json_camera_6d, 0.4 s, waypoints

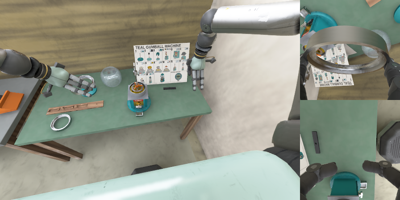R 250 -135 681, 0 60 80, 15 79 -59, 35, tips 0 -28 129, 23 99 132, 0 26 131, -23 103 129. L -356 -86 569, 30 13 94, -84 -43 33, 116, tips 0 63 149, 23 -104 128, 0 -71 148, -23 -103 128. Base. Camera 727, 0 -60 -80
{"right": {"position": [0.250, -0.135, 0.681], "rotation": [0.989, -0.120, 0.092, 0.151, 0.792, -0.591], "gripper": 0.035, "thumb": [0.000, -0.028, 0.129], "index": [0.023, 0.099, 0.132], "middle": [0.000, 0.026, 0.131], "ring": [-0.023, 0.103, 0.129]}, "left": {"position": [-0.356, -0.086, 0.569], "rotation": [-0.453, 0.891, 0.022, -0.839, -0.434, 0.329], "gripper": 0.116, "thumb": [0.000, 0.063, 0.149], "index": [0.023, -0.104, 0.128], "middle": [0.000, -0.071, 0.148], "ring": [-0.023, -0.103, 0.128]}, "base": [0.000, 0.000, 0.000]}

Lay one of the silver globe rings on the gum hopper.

{"right": {"position": [0.250, -0.135, 0.681], "rotation": [0.989, -0.119, 0.093, 0.151, 0.792, -0.591], "gripper": 0.036, "thumb": [0.000, -0.028, 0.129], "index": [0.023, 0.103, 0.128], "middle": [0.000, 0.026, 0.131], "ring": [-0.023, 0.103, 0.129]}, "left": {"position": [-0.313, -0.150, 0.514], "rotation": [-0.580, 0.810, 0.082, -0.716, -0.556, 0.422], "gripper": 0.102, "thumb": [0.000, 0.044, 0.152], "index": [0.023, -0.103, 0.128], "middle": [0.000, -0.046, 0.153], "ring": [-0.023, -0.103, 0.128]}, "base": [0.000, 0.000, 0.000]}
